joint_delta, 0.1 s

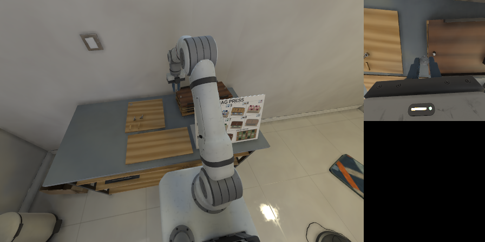R joints -5 43 79 0 58 -4, 694 51 186, 0 0 -100, 15 -99 0, 22. Torso joints 482. Base. Head -10 53. Camera -4 137 755, 59 -11 -80, -18 -98 0

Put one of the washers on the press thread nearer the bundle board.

R527501524503476498498 B500500500
